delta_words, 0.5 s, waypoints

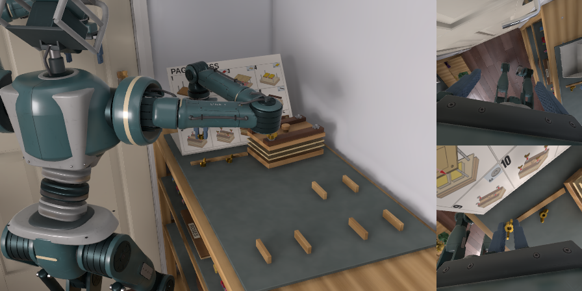R -79 614 1382, 0 100 1, 99 0 -11, 16. L -473 398 1566, 0 100 0, 96 0 -28, 110. Base. Camera 708, -2 43 90, 100 4 0

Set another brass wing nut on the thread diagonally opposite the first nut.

R right 77 up 53 away 22 cw 15 close 4 L right 0 B500500500
